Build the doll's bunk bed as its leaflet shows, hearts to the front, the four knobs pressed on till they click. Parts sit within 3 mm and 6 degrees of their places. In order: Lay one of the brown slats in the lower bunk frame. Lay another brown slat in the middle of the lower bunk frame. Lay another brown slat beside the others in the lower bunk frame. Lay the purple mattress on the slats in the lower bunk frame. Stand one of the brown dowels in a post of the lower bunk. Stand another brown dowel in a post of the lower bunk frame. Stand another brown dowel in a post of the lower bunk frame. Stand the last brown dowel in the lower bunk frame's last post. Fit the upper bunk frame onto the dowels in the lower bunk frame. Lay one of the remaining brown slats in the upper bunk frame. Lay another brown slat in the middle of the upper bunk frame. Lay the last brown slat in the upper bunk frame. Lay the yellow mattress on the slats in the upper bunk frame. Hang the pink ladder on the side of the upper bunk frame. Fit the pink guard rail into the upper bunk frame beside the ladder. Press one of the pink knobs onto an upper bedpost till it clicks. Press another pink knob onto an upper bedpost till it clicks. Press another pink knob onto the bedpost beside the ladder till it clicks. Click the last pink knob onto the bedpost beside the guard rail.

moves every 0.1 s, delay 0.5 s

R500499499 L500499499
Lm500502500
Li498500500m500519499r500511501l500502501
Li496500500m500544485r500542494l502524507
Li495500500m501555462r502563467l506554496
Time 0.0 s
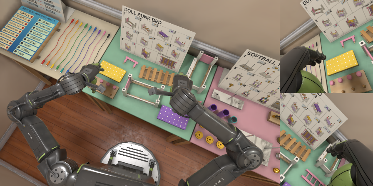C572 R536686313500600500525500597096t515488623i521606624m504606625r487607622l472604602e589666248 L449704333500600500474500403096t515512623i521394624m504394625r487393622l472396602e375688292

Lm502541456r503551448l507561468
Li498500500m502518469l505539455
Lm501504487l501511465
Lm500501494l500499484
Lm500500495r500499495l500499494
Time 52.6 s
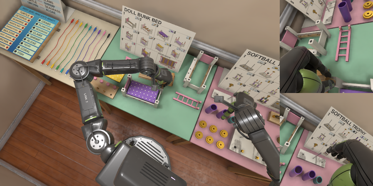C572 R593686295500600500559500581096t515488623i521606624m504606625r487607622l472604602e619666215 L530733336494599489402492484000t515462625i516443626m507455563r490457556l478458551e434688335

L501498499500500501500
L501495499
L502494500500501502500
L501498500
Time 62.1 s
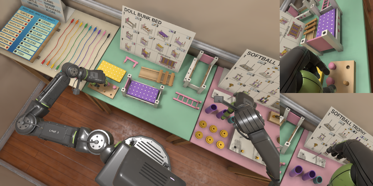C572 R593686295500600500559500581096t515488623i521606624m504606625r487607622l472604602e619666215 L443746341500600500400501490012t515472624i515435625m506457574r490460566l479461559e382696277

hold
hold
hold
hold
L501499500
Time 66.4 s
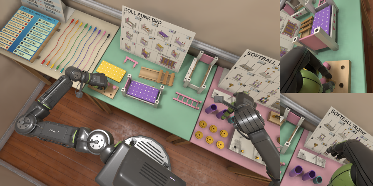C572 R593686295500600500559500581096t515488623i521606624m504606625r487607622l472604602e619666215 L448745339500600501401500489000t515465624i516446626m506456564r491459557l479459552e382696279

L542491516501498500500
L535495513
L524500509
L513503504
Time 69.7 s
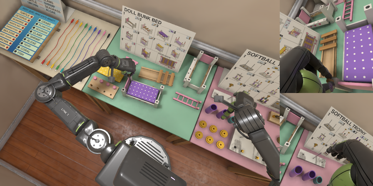C572 R593686296500600500559500581096t515488623i521606624m504606625r487607622l472604602e619666215 L485736354501600501401501484000t515465624i516446626m506455563r490458556l478458551e398692311

Lt500508500i499489499m500501504r500502503l500500502
Lt500504500i499492499r500502506l501502505
Lt500500501m500502505r500500505l500501503
Lt500498500m500500506r500500503l501502505
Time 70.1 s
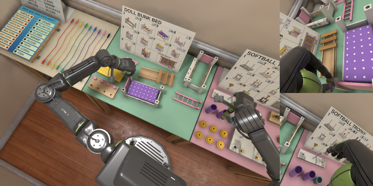C572 R593686296500600500559500581096t515488623i521606624m504606625r487607622l472604602e619666215 L485736354501600501401501484002t515467624i516444626m506455563r490458556l478458551e398692311

Lt500498500i500500501r500500502
Lm500499504r500500502
Li500501500r500500502l500500502
Lm500500502r500500502
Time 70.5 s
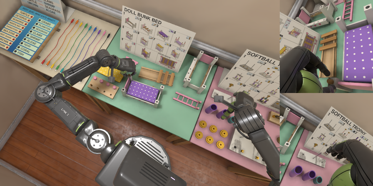C572 R593686296500600500559500581096t515488623i521606624m504606625r487607622l472604602e619666215 L485736354501600501401501484012t515473624i515435625m506456567r490460560l478459554e398692311

L500498498r500500502
L499492498
L498485498501499500500
L492483497501498500500r500501501
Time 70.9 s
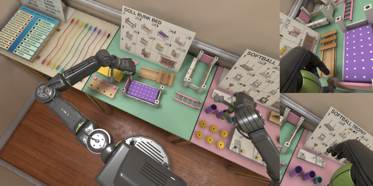C572 R593686296500600500559500581096t515488623i521606624m504606625r487607622l472604602e619666215 L485736354501600501401501484010t515471624i515435625m507456573r490459564l479461559e398692311

L483486495500496500500
L472491494499494500500
L463497492500493500500t500501500i500499500e480506470
L456503490500491500500e478507461
L453506490499489500500e480507458
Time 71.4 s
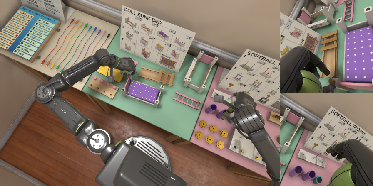C572 R593686296500600500559500581096t515488623i521606624m504606625r487607622l472604602e619666215 L484732354501600502401501483010t515471624i515435625m507457574r490459565l478460559e397691309

L452508490499488500500e482507456
L453511490500488501500
L454515490500488501500
L455519491499489501500
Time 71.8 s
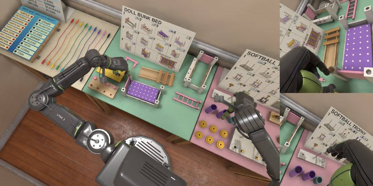C572 R593687296500600500559500581096t515488623i521606624m504606625r487607622l472604602e619666216 L470730352501600502404501474010t515471624i515435625m507457574r490460566l478460559e389693296

L461523493500490500500
L470526494500492500500
L481523496500494501500
L491518498500496501500
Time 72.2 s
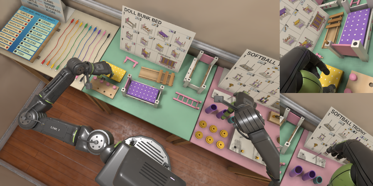C572 R593686295500600500559500581096t515488623i521606624m504606625r487607622l472604602e619666215 L449734348501600501410501456011t515472624i515434625m507457574r490460566l478460559e382696277

L498510499
hold
L500499500
hold
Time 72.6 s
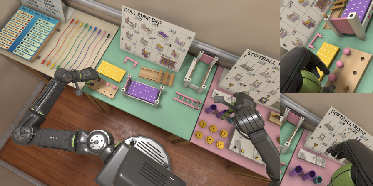C572 R593686295500600500559500581096t515488623i521606624m504606625r487607622l472604602e619666215 L433745345501600501417501444011t515472624i515434625m507457574r490460566l478460559e380697265

L501499500
L503503499e500503500
L505508497e501504502
L507514497e500504500
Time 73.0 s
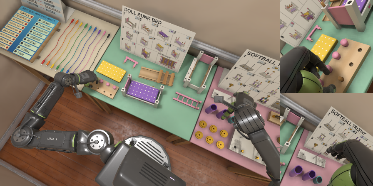C572 R593686295500600500559500581096t515488623i521606624m504606625r487607622l472604602e619666215 L432749345500600501418500442011t515472624i515434625m507457574r490460566l478460559e380697265

L507518497
L505517497
L502513498
L501506499
hold
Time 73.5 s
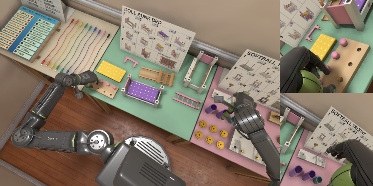C572 R593686295500600500559500581096t515488623i521606624m504606625r487607622l472604602e619666215 L433752344500600500418500442011t515472624i515434625m507457574r490460566l478460559e380698265

hold
L501499500t500495500i500504500
hold
Lt500495500i500504500
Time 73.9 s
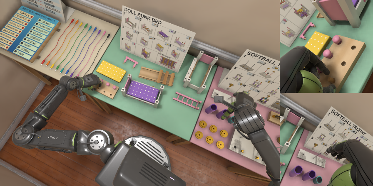C572 R593686295500600500559500581096t515488623i521606624m504606625r487607622l472604602e619666215 L434759343500600500418500442011t515472624i515434625m507457574r490460566l478460559e380698265

Lt500496500i500504500
Lt500496500i500504500
Lt500496500i500505500
Lt500496500i501505500
Lt500498499i500502499
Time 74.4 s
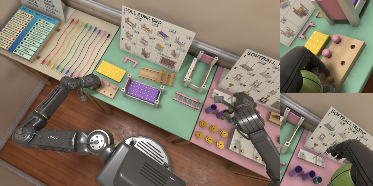C572 R593686295500600500559500581096t515488623i521606624m504606625r487607622l472604602e619666215 L434759343500600501418500442006t515468624i516438625m507457574r490460566l478460559e380698265

Lt501494498i501506498m500500499r500499498l500500499
Lt501492497i501508497m500500497r500500497l501500497
Lr500500497
Lt501492497m500500497r500500497
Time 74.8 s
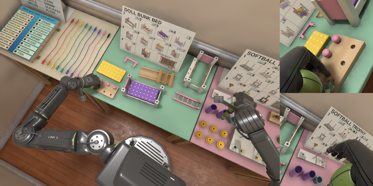C572 R593686295500600500559500581096t515488623i521606624m504606625r487607622l472604602e619666215 L434759343500600501418500442000t515464625i516441626m507457574r490460566l478460559e380698265

Li501508497m500500497r500500497l500500498
Lm500500497r500500497l500500498
Lm500500497r500500497l500500498
Lm500500497r500500497l500499498
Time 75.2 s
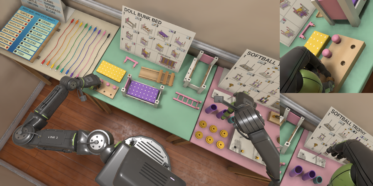C572 R593686295500600500559500581096t515488623i521606624m504606625r487607622l472604602e619666215 L434759343500600501418500442000t515463624i516442625m507456572r490460564l479460557e380698265

hold
L501499500m500500497r500499498l500499498
hold
hold
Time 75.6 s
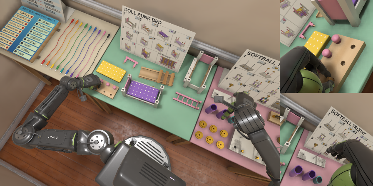C572 R593686295500600500559500581096t515488623i521606624m504606625r487607622l472604602e619666215 L434759343500600501418500442000t515463624i516443625m507456569r490460561l479460555e380698265

L501490500m500499498r499499499l500499499
L502480500500502500500
L505468498499507500500
L511458496499512500500t501492498r500499499l500500499
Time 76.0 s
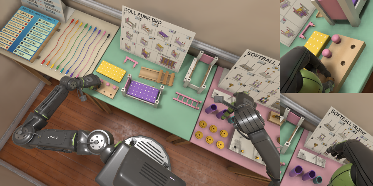C572 R593686295500600500559500581096t515488623i521606624m504606625r487607622l472604602e619666215 L434759344500600501418500442000t515463624i516443625m507456565r490460558l478459553e380698266

L522456494500516500500e501501514
L532460491500519500500
L540467488500522500500
L546475485499523500500
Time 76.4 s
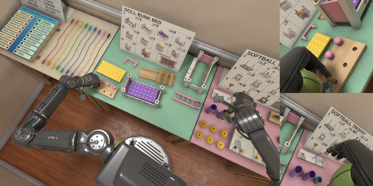C572 R593686295500600500559500581096t515488623i521606624m504606625r487607622l472604602e619666215 L435753343500600500417500444000t515463624i516443625m507455563r490459557l478458551e380697266

L549483485499524500500
L551488484500525500500
L552493483500525500500
L552495483500525500500
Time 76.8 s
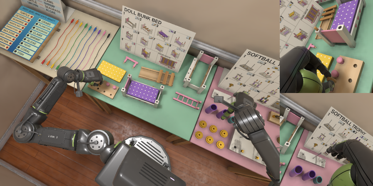C572 R593686295500600500559500581096t515488623i521606624m504606625r487607622l472604602e619666215 L445735340500600501405500468000t515463624i516443625m507455563r490458556l478458551e381697275

L553496483500526499500
L553497483499525499500
L552497484500524500500
L551497483500523500500e547493545
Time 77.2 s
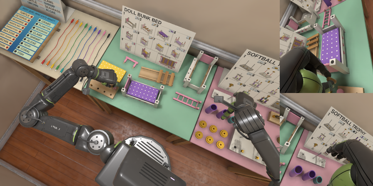C572 R593686295500600500559500581096t515488623i521606624m504606625r487607622l472604602e619666215 L467729333500600500400500505000t515463624i516443625m507455563r490458556l478458551e388694294

L551498482500522499500e550491540
L551499483500520499500e552492535
L546501484500517499500e551495528
L538503486500514499500e543498520
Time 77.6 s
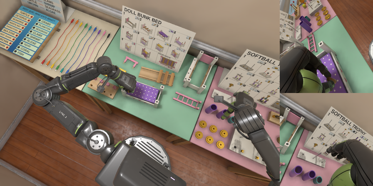C572 R593686295500600500559500581096t515488623i521606624m504606625r487607622l472604602e619666216 L490728326499600500409500542000t515463624i516443625m507455563r490458556l478458551e404691316

L526505490500509499500
L514506494500504500500
L505504497
hold
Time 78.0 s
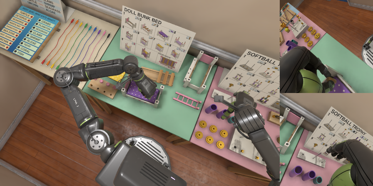C572 R594687296500600500559500581096t515488623i521606624m504606625r487607622l472604602e619666216 L512727319499600500428500569000t515463624i516443625m507455563r490458556l478458551e427687332

L499499500500500499500
hold
hold
L500499499
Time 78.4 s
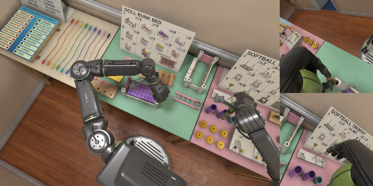C572 R594686295500600500559500581096t515488623i521606624m504606625r487607622l472604602e619666215 L522730315499600500437500577000t515463624i516443625m507455563r490458556l478458551e436688335

hold
hold
L499499499
hold
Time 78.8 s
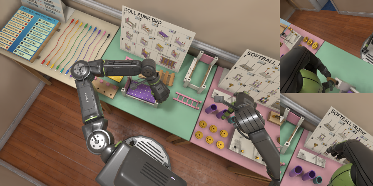C572 R594686295500600500559500581096t515488623i521606624m504606625r487607622l472604602e619666215 L522730315500600500437500577000t515463624i516443625m507455563r490458556l478458551e435688335

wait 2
L500500499
L500502499500501499500
L500504499
L500504500
L500505499
L500505499
L500505499
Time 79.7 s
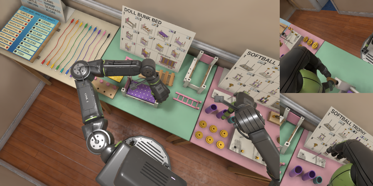C572 R594686295500600500559500581096t515488623i521606624m504606625r487607622l472604602e619666215 L522731315501600500437501578000t515463624i516443625m507455563r490458556l478458551e435688335

L500504499
L499504499
L499504499
L500503499
